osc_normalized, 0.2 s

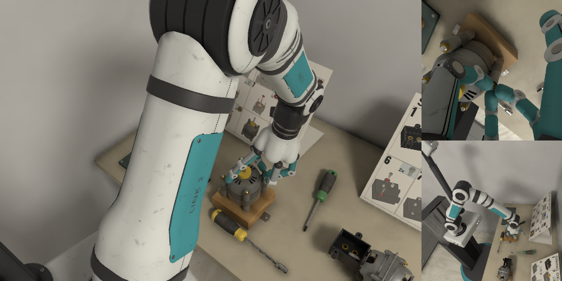R 475 191 121, -19 13 -97, -6 -99 -12, 6, tips 0 -11 133, 90 -29 145, 8 9 133, -7 8 133, -90 -30 145. Base. Camera 70 -178 817, 39 57 -73, 79 -61 -6

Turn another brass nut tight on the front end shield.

[0.000, 0.000, 0.000, 0.000, 0.000, 0.000, 0.85, 0.000, -0.017, -0.001, 0.000, 0.000, 0.000, 0.012, 0.011, 0.000, -0.013, 0.016, 0.000, 0.000, 0.000, 0.000, 0.000, 0.000, 0.000]
